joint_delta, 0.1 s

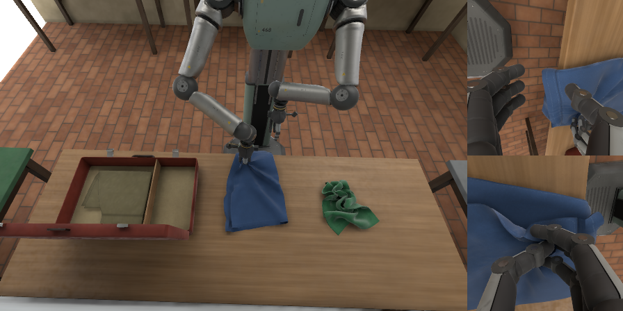R joints 48 27 -87 88 -70 -36 -37, 409 -112 43, 0 -1 -100, -100 0 0, 0, tips 0 2 139, 23 -8 139, 0 15 148, -23 -5 141. L joints 58 6 -124 114 -83 -62 31, 267 48 88, 34 0 -94, 94 0 34, 53, tips 0 36 145, 23 -34 147, 0 -35 146, -23 -34 147. Torso joints 939. Base. Camera 1019 -159 1100, -51 -1 -86, -3 100 1

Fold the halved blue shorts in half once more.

R498512499503507502490500t500517488i500499500m500474489r500497498 L500500500500500500500501t500500500i500500500m500499500r500499500 B500500500
